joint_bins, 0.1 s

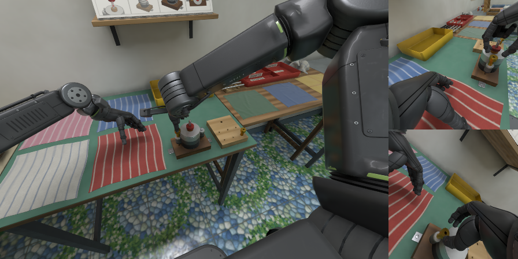R joints 135 27 -129 122 -102 63 -75, 486 -94 131, 0 0 -100, 98 -19 0, 26, tips 13 20 105, 20 58 105, 5 59 105, -8 34 55, -18 33 50. L joints 90 34 -90 81 113 -64 15, 536 51 84, -52 -23 -83, -72 63 28, 81, tips 13 10 103, 18 -89 104, 3 -90 105, -11 -90 102, -24 -88 86. Torso joints 595. Base. Head -20 45. Camera 130 -28 467, 66 -24 -71, -34 -94 0

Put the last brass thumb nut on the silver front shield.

131 129 130 127 133 129 123 91 128 126 128 128 130 128 128 130 129 128 128 128 128 128 128 128 128 128 128 128 128 128 255 128 128 128 128 128 128 128 128 128 128 128 128 128 128 128 128 128 128 128 128 128
